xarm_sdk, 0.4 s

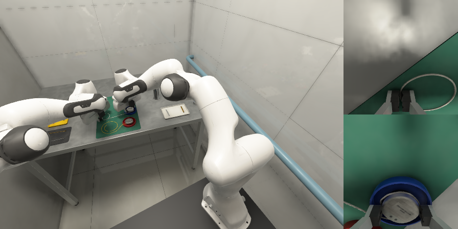R 780 -146 27, 0 0 -100, 37 -93 0, 50. L 779 58 12, 0 0 -100, 61 -79 0, 4. Camera -90 -38 719, 66 -33 -67, -45 -89 0
right.set_servo_cartesian([780.2, -146.3, 27.1, 179.9, -0.1, 21.7])
right.set_gripper_position(532)
left.set_servo_cartesian([779.5, 58.3, 12.3, 180.0, 0.0, 37.9])
left.set_gripper_position(41)

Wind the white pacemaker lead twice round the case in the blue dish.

right.set_servo_cartesian([780.1, -146.3, 27.0, 180.1, -0.1, 24.8])
right.set_gripper_position(638)
left.set_servo_cartesian([779.9, 59.0, 11.3, 180.0, 0.0, 37.8])
left.set_gripper_position(74)
